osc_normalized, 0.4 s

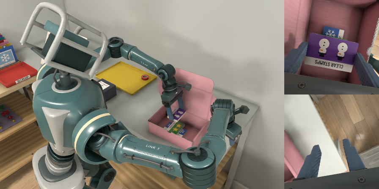R 514 -362 141, 33 -1 -94, 1 -100 1, 40. L 472 -101 120, 9 -30 -95, -95 -33 1, 83. Base. Camera -138 -747 882, 44 67 -60, 83 -56 -2

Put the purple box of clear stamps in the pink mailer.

[0.000, 0.000, 0.000, 0.000, 0.000, 0.000, 0.26, -0.004, -0.003, -0.188, 0.000, 0.000, 0.000, -0.45, 0.000, 0.000, 0.000]
